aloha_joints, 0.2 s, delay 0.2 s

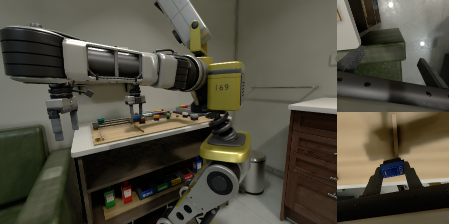R joints 85 20 -85 91 -94 93 93, 450 -43 899, 0 0 -100, -38 -92 0, 43. L joints 103 74 -100 107 -86 91 -107, 403 364 927, 0 0 -100, -65 76 0, 110. Torso joints 358. Base. Camera -172 624 1075, 50 -84 -18, -86 -51 -4
[1.792, 1.291, -1.750, 1.865, -1.502, 1.585, -1.863, 1.00, 1.492, 0.358, -1.480, 1.594, -1.643, 1.631, 1.621, 0.39, 0.358, 0.000, 0.000, 0.000]

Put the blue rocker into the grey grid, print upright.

[1.792, 1.291, -1.750, 1.865, -1.503, 1.585, -1.863, 1.00, 1.514, 0.684, -1.438, 1.742, -1.594, 1.677, 1.362, 0.30, 0.358, 0.000, 0.000, 0.000]
